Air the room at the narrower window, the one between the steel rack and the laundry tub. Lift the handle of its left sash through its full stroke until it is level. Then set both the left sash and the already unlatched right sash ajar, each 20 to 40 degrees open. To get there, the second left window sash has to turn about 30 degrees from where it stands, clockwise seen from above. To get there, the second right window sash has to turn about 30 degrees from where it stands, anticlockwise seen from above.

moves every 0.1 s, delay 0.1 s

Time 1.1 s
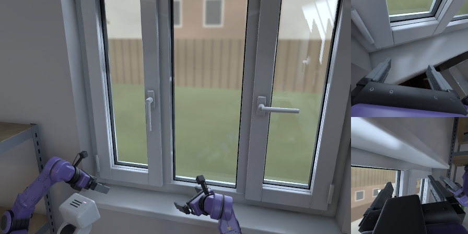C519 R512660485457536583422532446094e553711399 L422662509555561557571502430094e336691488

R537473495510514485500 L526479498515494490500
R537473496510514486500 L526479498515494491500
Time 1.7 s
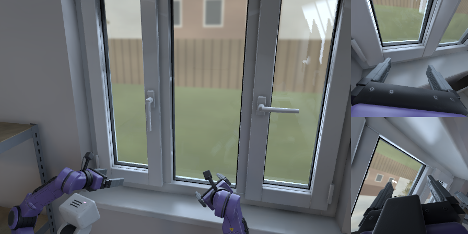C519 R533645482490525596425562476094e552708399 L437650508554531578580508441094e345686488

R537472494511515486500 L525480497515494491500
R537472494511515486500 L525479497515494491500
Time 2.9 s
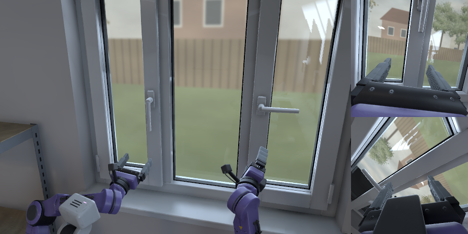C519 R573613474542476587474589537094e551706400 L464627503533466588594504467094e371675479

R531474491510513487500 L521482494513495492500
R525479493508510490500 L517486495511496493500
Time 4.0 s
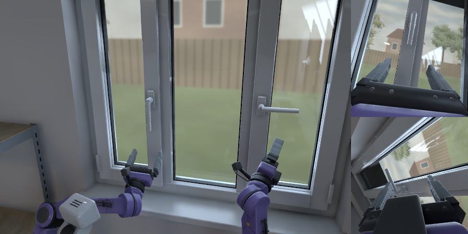C519 R583604471549460577494587549094e551705401 L471621501523450583596500473094e381673475

R499475500e500476502 L499475500e500476501
R499469500e498470502 L499470500e501474499
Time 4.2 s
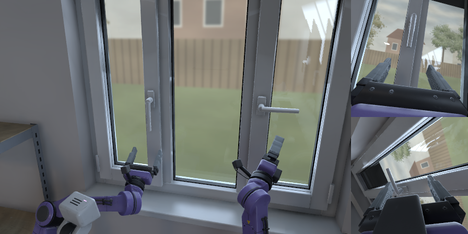C519 R583601471549460577494587549094e551701402 L471617501523450583596500473094e381669475

R500469500e498470502 L500470499e501474499
R500472500e499472501 L500472499e500474499
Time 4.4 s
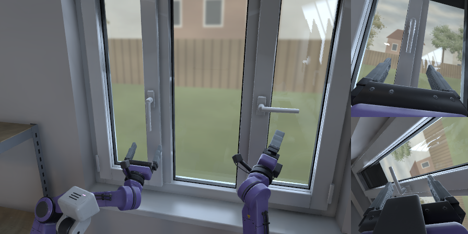C519 R583595471549460577494587549094e551695402 L471611501523450583596500473094e381664474

R500475499e500475500 L500474500e500475500
R500477500e500477500 L500476500e499476500
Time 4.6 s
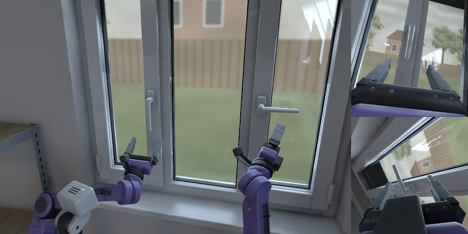C519 R583591471549460577494587549094e551692402 L471608501523450583596500473094e381662474

R500477500e500477500 L500477500e500477501
R499478500e501478499 L499479500e499476501
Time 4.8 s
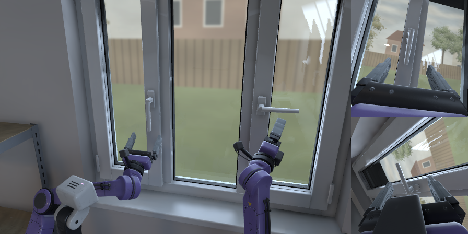C519 R583586471549460577494587549094e551688402 L471603501523450583596500473094e381657474

R499483500e502483497 L499483500e498477502
Le498486501
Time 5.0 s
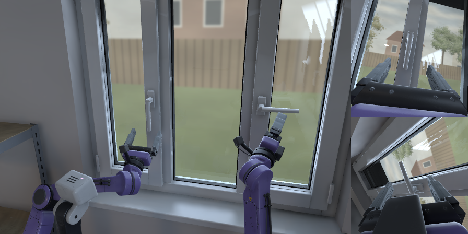C519 R583582471549460577494587549094e551684402 L471599501523450583596500473094e381653474

hold
hold
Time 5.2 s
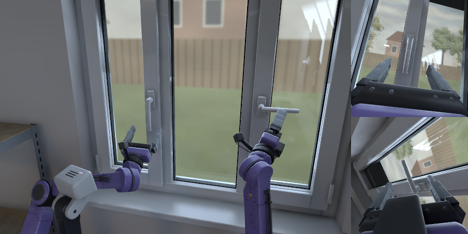C519 R583580471549460577494587549094e551682402 L471597501523450583596500473094e381649475

hold
hold
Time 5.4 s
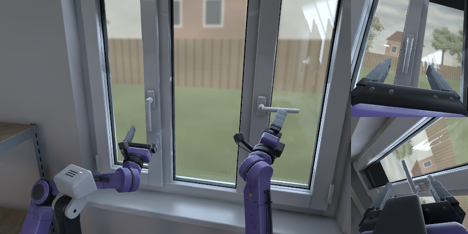C519 R583580471549460577494587549094e551682402 L471597501523450583596500473094e381649475

hold
R505494507503504496481 L500497509500500500481
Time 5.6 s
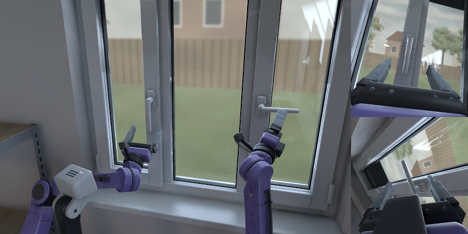C519 R583580471549460577494587549094e551682402 L471597501523450583596500473094e381649475

R511488516506507492466 L501494519500500500466
R517484526508510489500 L503491530500499500500
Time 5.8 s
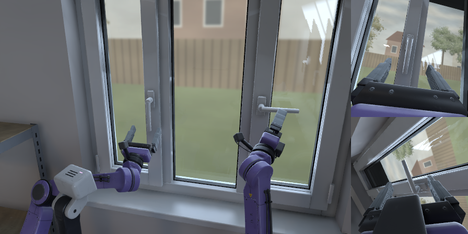C519 R584579472550457575497586551074e551681403 L471596502523450583596500473063e381650476

R519481530508509489487 L504490534500499500488
R518481528507507491500 L504488531
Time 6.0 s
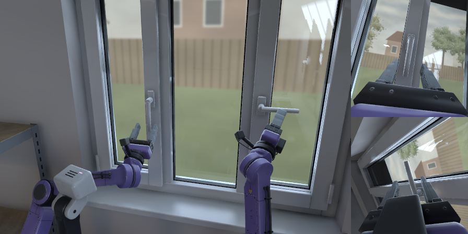C519 R587576477551450570506583555049e550680407 L472594508523450584597500474049e383651477

R516482522505505494500 L504488525
R512485516 L503489518
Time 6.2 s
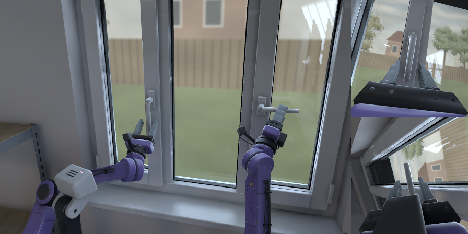C519 R591573482551444566513580558048e549677411 L473592514522450584597500474048e384653478

R509488511 L503492513500500500500
R505493506 L501495507
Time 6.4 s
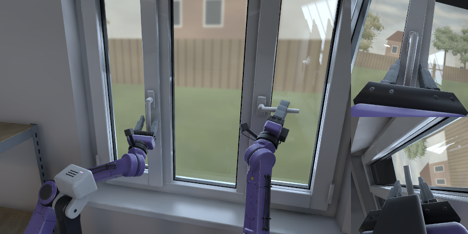C519 R593570485551443564515579559048e547674414 L474590518522450584597500474048e386654479

hold
hold
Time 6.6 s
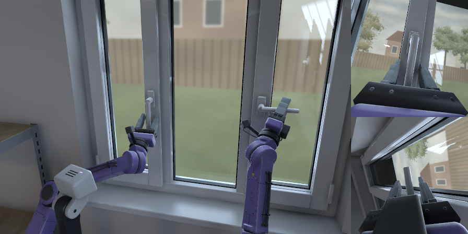C519 R594569486551443564515579559048e547673414 L474590519522450584597500474048e386654479

hold
R500500500500500500460 L500500500500500500460
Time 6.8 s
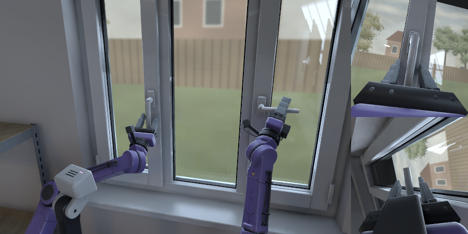C519 R594569486551443564515579559048e547673414 L474590519522450584597500474048e386654479

R500500501500500500460 L500500501500500500460
R500500501500500500466 L500500500500500500460
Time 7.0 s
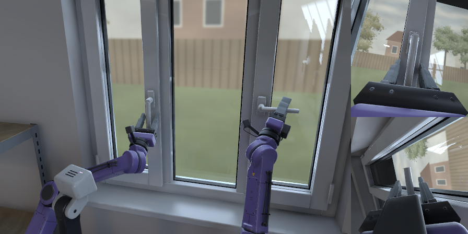C519 R594569486551443564515579559034e547673414 L474590519522450584597500474046e386654479

L500500500500500500479
hold
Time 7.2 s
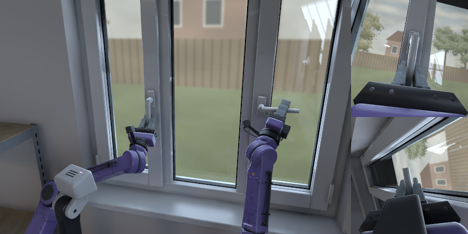C519 R594569486551443564515579559021e547673414 L474590519522450584597500474021e386654479

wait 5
R499497499
hold
R499496499
hold
hold
L497500500501498504500
L494500501502495508500
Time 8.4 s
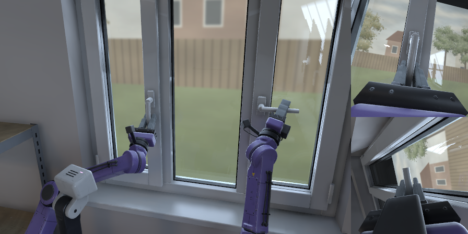C519 R594569486551443564515579559021e547673414 L474590519522450584597500474021e386654479

L489499502504492514500
L485498504505489518500
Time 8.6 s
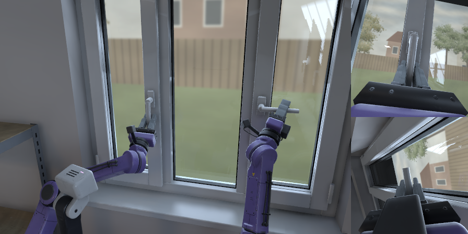C519 R594569486551443564515579559021e547673414 L474590519522450584597507479022e385653478

L481497505505488520500
L479496506505488520500
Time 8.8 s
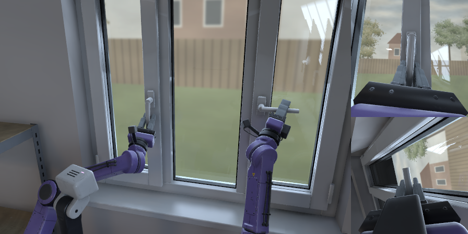C519 R594569486551443564515579559021e547673414 L472589519522450584597520486023e383652478

L478495506505488520500
L478493507505488520500
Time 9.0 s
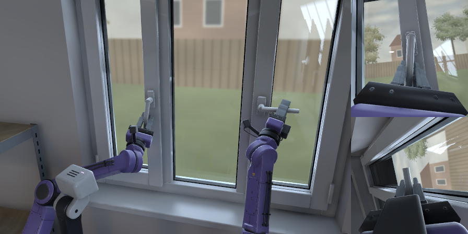C519 R594569486551443564515579559021e547673414 L470589519523450584595532493023e380651477

L478491507505488520500
L478490507505487520500
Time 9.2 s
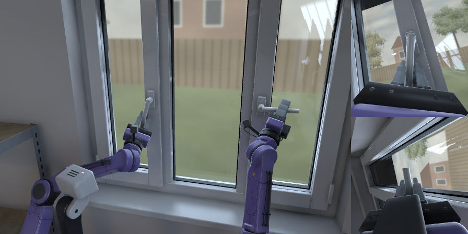C519 R594569486551443564515579559021e547673414 L468589520523450584592540499023e378650477

L478488507506487520500
L478486507506487519500
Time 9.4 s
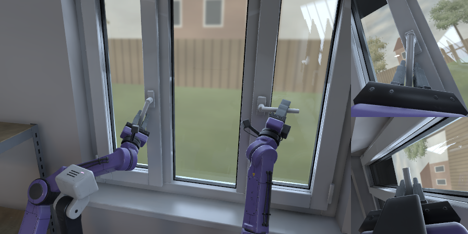C519 R594569486551443564515579559021e547673414 L465587521523450584584554509023e375649475

L479484507506488519500
L480483506505488519500
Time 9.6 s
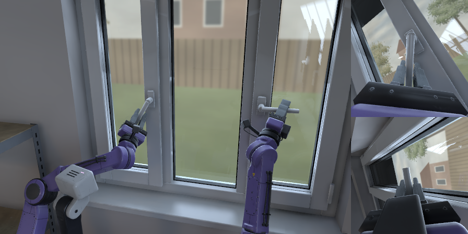C519 R594569486551443564515579559021e547673414 L463586521523450584578560515023e374648475

L481482506505488520500
L483481506505487520500
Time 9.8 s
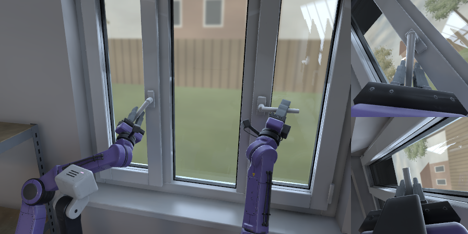C519 R594569486551443564515579559021e547673414 L461584522523450584567570524023e371647473

L484479505505487519500
L485478505505487519500
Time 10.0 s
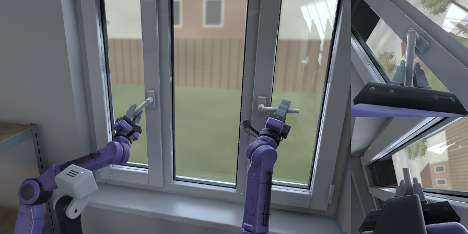C519 R594569486551443564515579559021e547673414 L459581523522450584556577531023e371646472

L487477504505488520500
L489473504506488520500
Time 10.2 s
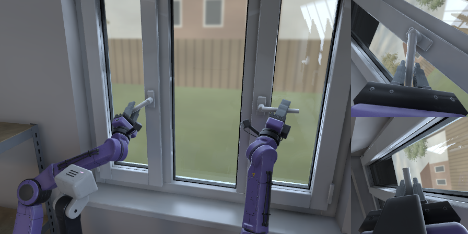C519 R594569486551443564515579559021e547673414 L457579523522450584547581535023e370645471

L491473503506488520500
L494475502506488519500
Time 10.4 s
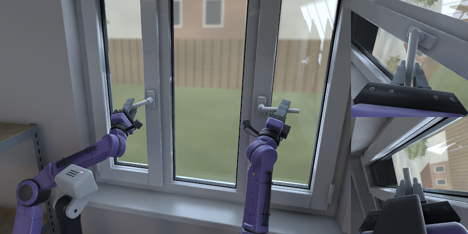C519 R594569486551443564515579559021e547673414 L456574524523451584531585542022e371644468

L495479500505490516500
L497483500504492513500
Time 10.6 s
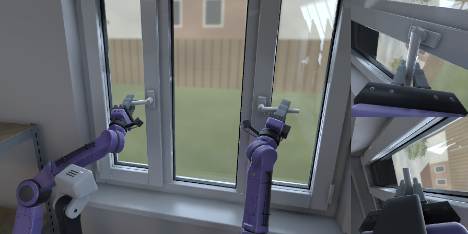C519 R594569486551443564515579559021e547673414 L455571524522450584520587546022e373644467

L497488499503495508500
hold
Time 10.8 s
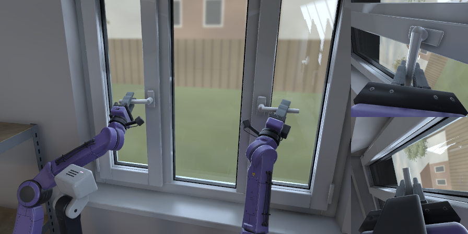C519 R594569486551443564515579559021e547673414 L455570524523451584513587548022e374643466

hold
hold
R498496492500498500500 L495495492500502500500
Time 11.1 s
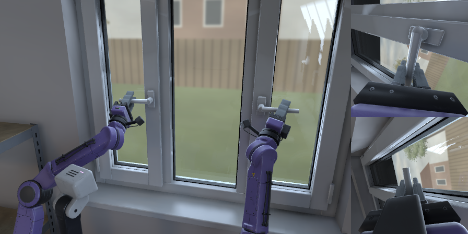C519 R594569486551443564515579559021e547673414 L455570524522450584513587548021e374643466

R498496484501494501500 L492495485500505498500
R498496473502490502500 L486495475500509496500e474499503
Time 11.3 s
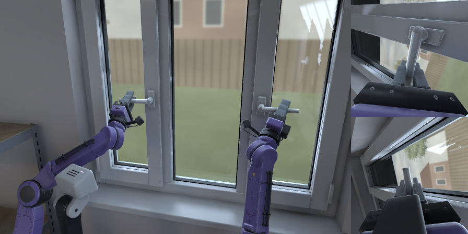C519 R594569486550443565514580559021e547674413 L455570524524451584515587547021e372643466

R499496463503487504500 L480495467500511496500e466501503
R501497457504486506500 L475495463499512495500e463502503
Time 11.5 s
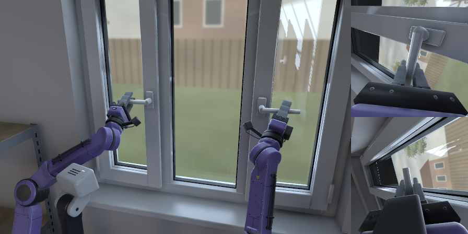C519 R594569481545443569508579561021e548675410 L453570520529450582520587546021e366643467

R504497455504485506500 L473495465498511495500e464505501
R506497458504485506500 L472496468498511496500e465505502
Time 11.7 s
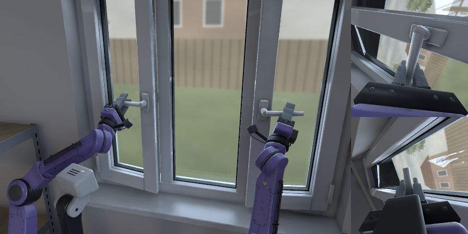C519 R594569475542443571501578562021e549676409 L450570515533450580525587543021e363643467

R508497462503485505500 L472496471498511496500e467508503
R508497467503487505500 L474496475499510497500
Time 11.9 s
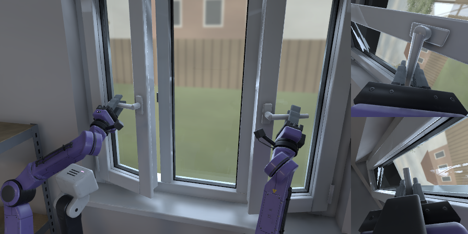C519 R596569467535443574491577564021e550678405 L445570509539451577532586539021e354645468

R508497474502490504500 L478496481499507497500
R504497484 L485496488500504498500
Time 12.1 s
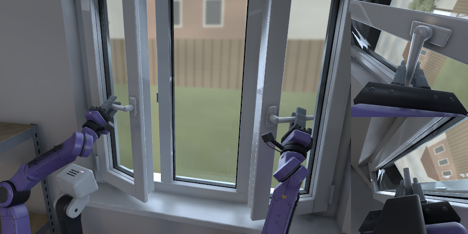C519 R597569462531443576484576564021e549677404 L441570506543451576536586536021e349646469

R501496492 L491496493
R499496497501499501500
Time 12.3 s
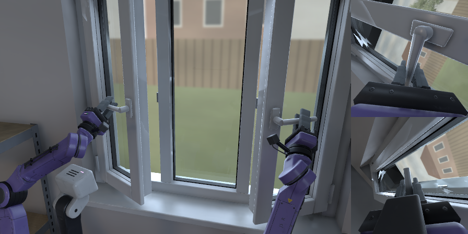C519 R598569461531443576483575563021e549677404 L440570505544450575537586535021e348646469

L496496497
hold
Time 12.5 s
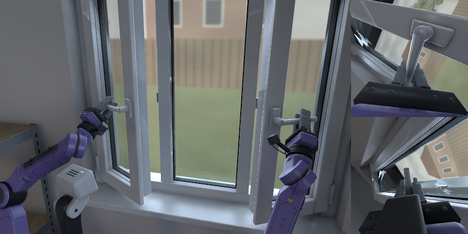C519 R598569461530443576482575564021e549677404 L440570505544450575537586535021e348647469

R499496498500500500540 L495500496501499500540
R498497497500500500540 L495500495501499500540
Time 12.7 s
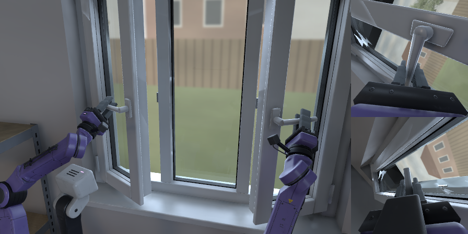C519 R598569461530443576482575564021e549677404 L440570505544450575537586535022e348647469

R498498497500500501540 L497502496499499501540
R499504497500500501535 L499502497496499503533
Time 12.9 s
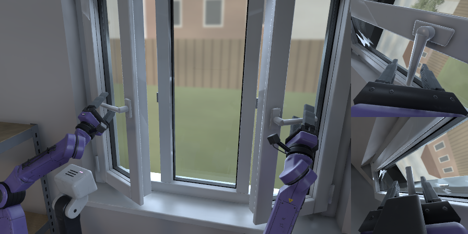C519 R597568460530442576483575564063e549676404 L438569503543449575537585536061e347647469

R500508495 L500502494493500504500e503498496
R496513487 L496502484489500507500e506496495
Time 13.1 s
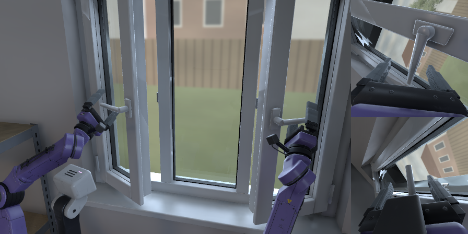C519 R597569459531442576482575564094e549677404 L438570503544452576536587534094e347646469

R491516478 L491502474485500509500e509494492
R488519472 L488502467482500510500e511491485
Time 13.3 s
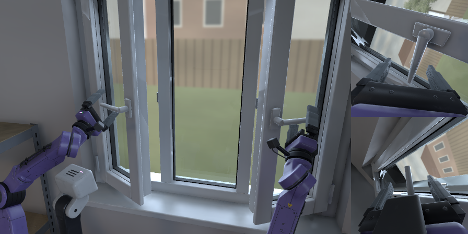C519 R596572457531442576482575564094e551680402 L438570500546460579532591528094e348646468

R488520470 L488503465482500510500e514489482
R490518475 L491503469484500509500e515490482
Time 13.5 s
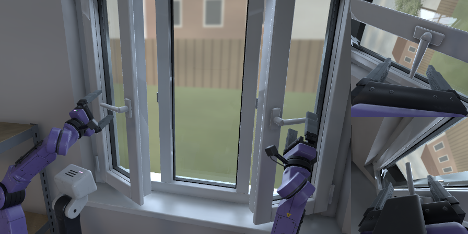C519 R594575451531442576482575564094e552685398 L435570494548472583526595517094e350644466

R493514481 L493503477487500508500e515492485
R496508491 L496502487492500505500e510495490
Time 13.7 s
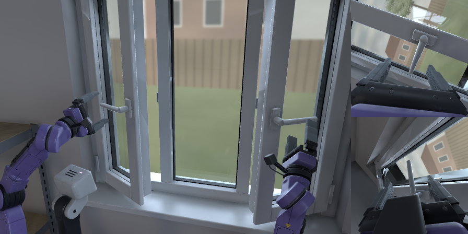C519 R592579446531442576482575564094e554691394 L433571487550486586519598506094e354642461

R498503497 L497501496496500502500
hold
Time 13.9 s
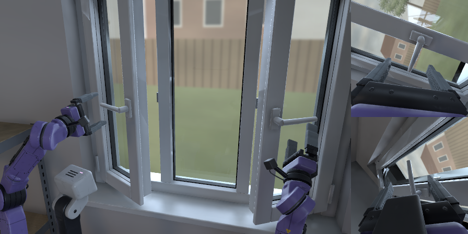C519 R592580445531442576482575564094e554692393 L433572486550489586517599503094e355641460

hold
hold
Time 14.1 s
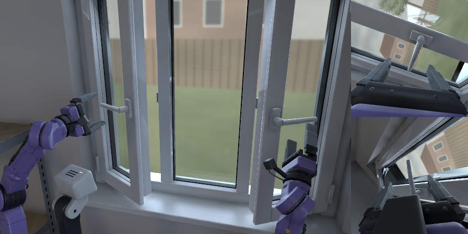C519 R591580445531442576482575564094e554692393 L432572486550490586517598502094e355641460

hold
hold
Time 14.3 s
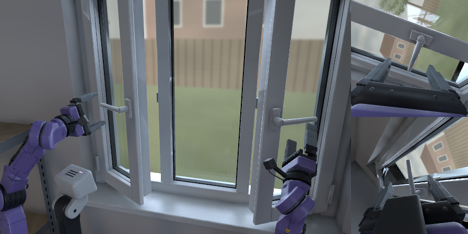C519 R592580445531442576482575564094e554692393 L433572486550489586517598502094e355641460

R499500500
R499501500
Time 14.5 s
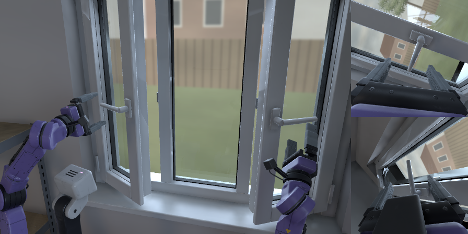C519 R592580445531442576482575564094e554692393 L433572486550489586517598502094e355641460

hold
hold
